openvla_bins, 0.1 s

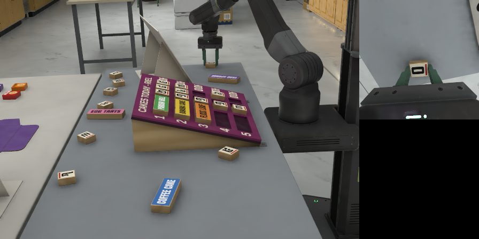R 148 -267 2237, 5 93 37, -99 -1 17, 45. Base. Camera 1424, -5 -93 -38

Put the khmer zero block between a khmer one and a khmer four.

128 125 127 128 128 128 78 128 128 128
